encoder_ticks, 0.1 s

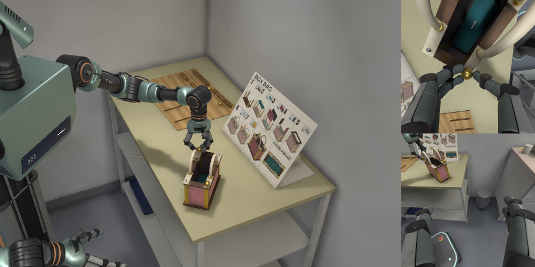R joints -21 45 136 70 -48 60, 411 -153 216, 50 71 -50, 82 -58 0, 126, tips 0 -75 146, 12 74 147, -12 74 147. L joints 7 50 105 52 -106 49, 431 440 137, 0 1 -100, -80 -61 -1, 15, tips 0 17 143, 12 -15 146, -12 -15 145. Torso joints 804. Base. Camera 935 -774 1251, -30 73 -62, 92 39 1
1810,2566,3600,2841,1497,2732,126,0,-75,146,12,74,147,-12,74,147,2123,2612,3248,2636,840,2610,15,0,17,143,12,-15,146,-12,-15,145,804,0,0,2048

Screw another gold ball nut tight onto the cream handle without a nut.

1808,2570,3601,2842,1502,2733,126,0,-75,146,12,74,147,-12,74,147,2119,2611,3247,2635,843,2609,33,0,27,145,12,-25,147,-12,-25,146,804,0,0,2048
